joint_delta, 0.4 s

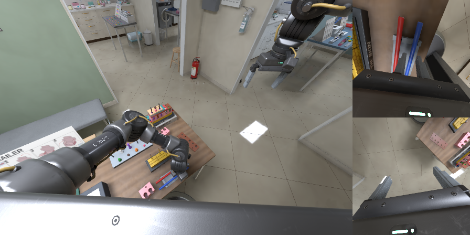R joints 126 34 -121 87 -84 30 136, 560 -337 1315, 0 0 -100, 0 100 0, 110. L joints 61 -6 -121 90 -63 -28 -46, 305 -3 837, 0 0 -100, -79 -61 0, 25. Torso joints 931. Base. Camera 126 3 1620, 62 3 -78, 4 -100 0

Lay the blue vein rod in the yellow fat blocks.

L486499491476520498477500 B500500500
